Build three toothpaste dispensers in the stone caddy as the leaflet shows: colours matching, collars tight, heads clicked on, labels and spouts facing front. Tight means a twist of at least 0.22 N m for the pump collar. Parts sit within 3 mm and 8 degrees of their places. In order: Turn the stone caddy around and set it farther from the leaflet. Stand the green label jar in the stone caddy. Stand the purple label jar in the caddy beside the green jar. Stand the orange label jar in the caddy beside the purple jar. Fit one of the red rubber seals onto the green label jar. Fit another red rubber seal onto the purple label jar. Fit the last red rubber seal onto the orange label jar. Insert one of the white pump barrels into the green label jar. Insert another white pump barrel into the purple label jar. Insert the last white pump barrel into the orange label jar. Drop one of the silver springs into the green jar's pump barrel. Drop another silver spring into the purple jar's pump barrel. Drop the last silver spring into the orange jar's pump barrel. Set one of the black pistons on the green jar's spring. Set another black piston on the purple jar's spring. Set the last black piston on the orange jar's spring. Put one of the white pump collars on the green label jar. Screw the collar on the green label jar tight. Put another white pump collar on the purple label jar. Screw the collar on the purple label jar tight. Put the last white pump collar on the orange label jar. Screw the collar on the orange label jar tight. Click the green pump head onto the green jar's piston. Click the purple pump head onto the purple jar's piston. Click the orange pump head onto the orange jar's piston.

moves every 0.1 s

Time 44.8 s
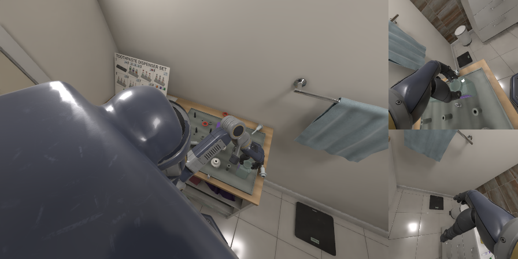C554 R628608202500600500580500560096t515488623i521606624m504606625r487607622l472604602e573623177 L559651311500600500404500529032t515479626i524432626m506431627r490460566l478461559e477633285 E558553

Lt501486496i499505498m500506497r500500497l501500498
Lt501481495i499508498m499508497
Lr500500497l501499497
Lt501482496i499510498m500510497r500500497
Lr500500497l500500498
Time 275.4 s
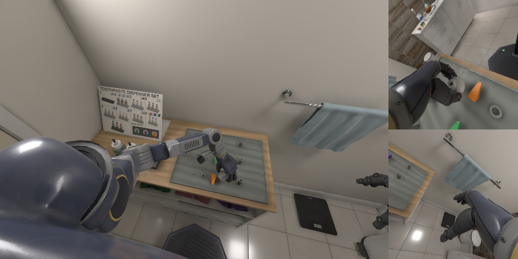C550 R622610272500600500536500593096t515488623i521606624m504606625r487607622l472604602e588625222 L535674319500600500422500563041t515482624i524427625m506427625r490459557l478459552e450617310 E526550

L460472509500459500500e447519457
L461476510500458500500e459519448
L464480510500458500500r500499499e473518444
L465483510500459501500e484516444
L465485510499459501500e484507454
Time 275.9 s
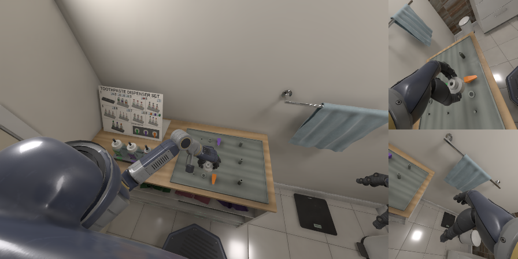C550 R623610273500600500536500593096t515488623i521606624m504606625r487607622l472604602e589625223 L515662325501600500401501487041t515482624i524427625m506427625r490457556l478459551e430627281 E526550

L465486510499458501500e484501461
L464488509500458501500e479494473
L465488509500458501500e473487487
L465489509499458500500e474485496
L465489509499458500500e480487500
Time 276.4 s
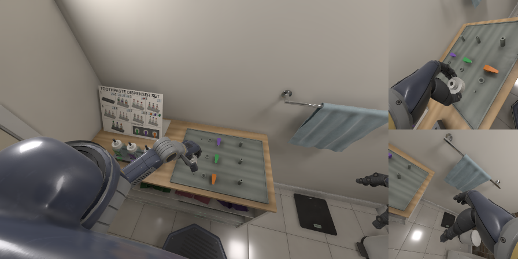C550 R623610273500600500536500593096t515488623i521606624m504606625r487607622l472604602e589625223 L496655331501600500441501420041t515482624i524427625m506427625r490457556l478459551e417622268 E526550

L465490509500458501500e487490505
L465490509500457501500e491492511
L464490510500457500500e498497514
L463490510500457500500e512508506
L462490510499457500500
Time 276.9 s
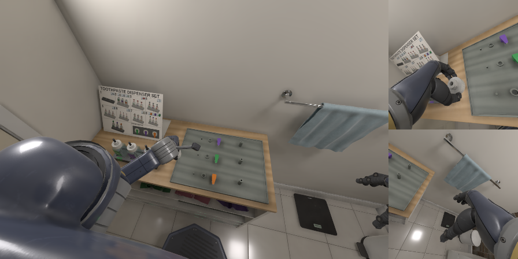C550 R623610273500600500536500593096t515488623i521606624m504606625r487607622l472604602e589625223 L476649337501600501518501402041t515482624i524427625m506427625r490457556l478459551e414620271 E526550

L461490511499458500500
L458491511499458501500
L456493510499458501500
L459495509499463500500e520507512
L464496508499470500500
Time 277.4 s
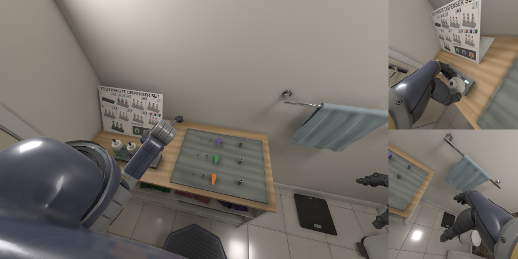C550 R623610273500600500536500593096t515488623i521606624m504606625r487607622l472604602e589625223 L454645343501600501580500440041t515482624i524427625m506427625r490457556l478459551e429629272 E526550

L465496509499474501500e509501515
L466498508499481500500e509503507
L468502507499490500500
L477502505500496501500
hold
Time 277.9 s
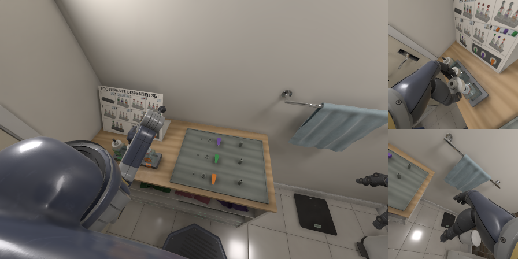C550 R623610273500600500536500593096t515488623i521606624m504606625r487607622l472604602e589625223 L439644347500600500592500461041t515482624i524427625m506427625r490457556l478459551e432629275 E526550

hold
L500500499
hold
L500502498
L502505498
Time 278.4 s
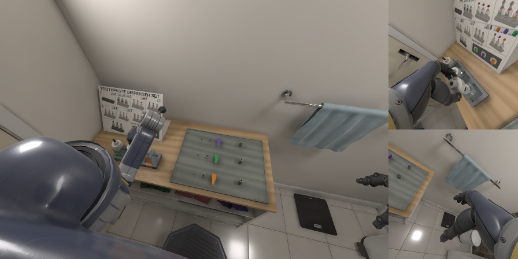C550 R623610273500600500536500593096t515488623i521606624m504606625r487607622l472604602e589625223 L439645347500600500592501461041t515482624i524427625m506427625r490457556l478459551e432629274 E526550

L502510498
L501516499
L500516499
L500514499
L499511499
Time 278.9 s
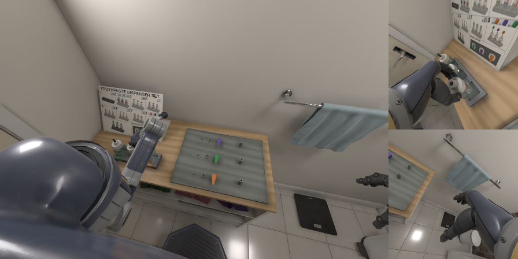C550 R623610273500600500536500593096t515488623i521606624m504606625r487607622l472604602e589625223 L440653347500600500592500461041t515482624i524427625m506427625r490457556l478459551e436631270 E526550

L499509499
L500506499
L500502499
hold
hold
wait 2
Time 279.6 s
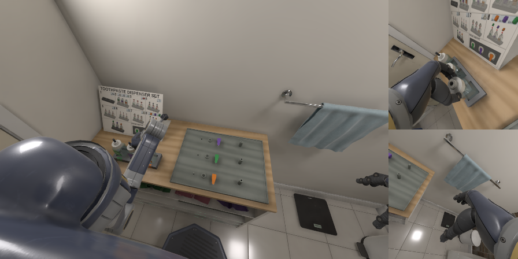C550 R623610273500600500536500593096t515488623i521606624m504606625r487607622l472604602e589625223 L440655347500600500592500461041t515482624i524427625m506427625r490457556l478459551e437632268 E526550

L499500498
hold
hold
L499505499500500499500
L499510499e501500496
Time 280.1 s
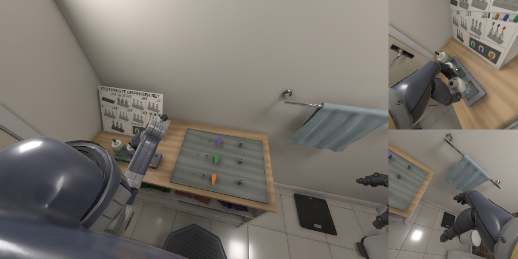C550 R623610273500600500536500593096t515488623i521606624m504606625r487607622l472604602e589625223 L439657347500600500592500461041t515482624i524427625m506427625r490457556l478459551e438632267 E526550

L499510499
L499509499
L500508499
L500505499
L500502499
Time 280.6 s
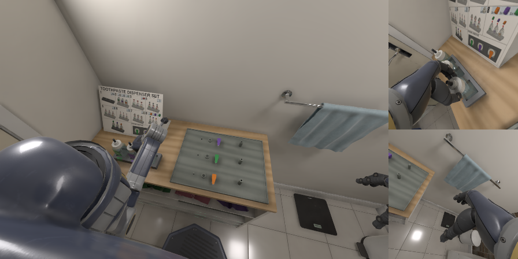C550 R623610273500600500536500593096t515488623i521606624m504606625r487607622l472604602e589625223 L439661347500600500592500461041t515482624i524427625m506427625r490457556l478459551e440633265 E526550

L500501499
hold
hold
L500502498500510500500e520505485
L501502498500520500500e554509472
L501500500500524499500
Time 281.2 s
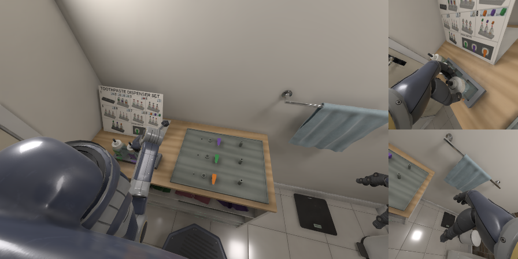C550 R623610273500600500536500593096t515488623i521606624m504606625r487607622l472604602e589625223 L439661347501600500583500444041t515482624i524427625m506427625r490457556l478459551e450635259 E526550

L501501500500525500500m500509498e575497484
L500501499500525501500
L499501498500525501500e518496491
L499502499500532500500e501498492
L499502499500541500500e490501496
